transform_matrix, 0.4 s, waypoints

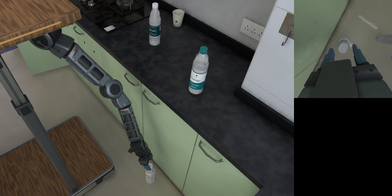R 528 -466 254, 21 -22 -95, -75 -66 -1, 60. Camera 100 -1005 1643, 41 53 -74, 79 -62 -1
matrix: 0.631 -0.748 0.207 0.528 -0.715 -0.664 -0.219 -0.466 0.301 -0.010 -0.954 0.254; gripper: 0.060

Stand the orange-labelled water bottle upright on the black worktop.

matrix: 0.641 -0.740 0.203 0.528 -0.708 -0.672 -0.218 -0.466 0.298 -0.004 -0.954 0.232
